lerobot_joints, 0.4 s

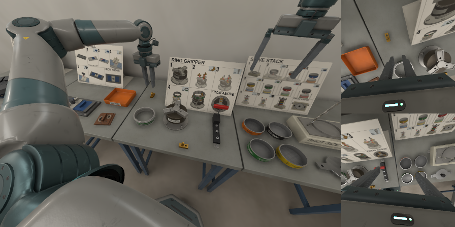R joints 120 14 -107 60 -60 97 -136, 703 -96 313, 0 0 -100, 0 -100 0, 128. L joints 122 60 -119 99 105 -88 41, 578 435 157, -1 0 -100, 12 -99 0, 30. Torso joints 615. Base. Camera 126 42 521, 60 34 -72, 49 -87 0
{"right_j1.pos": 120.3, "right_j2.pos": 13.5, "right_j3.pos": -106.6, "right_j4.pos": 60.4, "right_j5.pos": -60.4, "right_j6.pos": 97.2, "right_j7.pos": -135.6, "right_grip.pos": 100, "left_j1.pos": 122.3, "left_j2.pos": 60.3, "left_j3.pos": -118.8, "left_j4.pos": 98.7, "left_j5.pos": 105.5, "left_j6.pos": -87.8, "left_j7.pos": 41.0, "left_grip.pos": 23, "t1.pos": 615.2, "forward.pos": 0.0, "left.pos": 0.0, "turn_left.pos": 0.0}

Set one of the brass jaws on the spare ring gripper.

{"right_j1.pos": 120.3, "right_j2.pos": 13.6, "right_j3.pos": -106.6, "right_j4.pos": 60.6, "right_j5.pos": -60.4, "right_j6.pos": 97.1, "right_j7.pos": -135.5, "right_grip.pos": 100, "left_j1.pos": 112.2, "left_j2.pos": 57.3, "left_j3.pos": -120.6, "left_j4.pos": 85.5, "left_j5.pos": 102.5, "left_j6.pos": -79.2, "left_j7.pos": 35.9, "left_grip.pos": 23, "t1.pos": 615.9, "forward.pos": 0.0, "left.pos": 0.0, "turn_left.pos": 0.0}
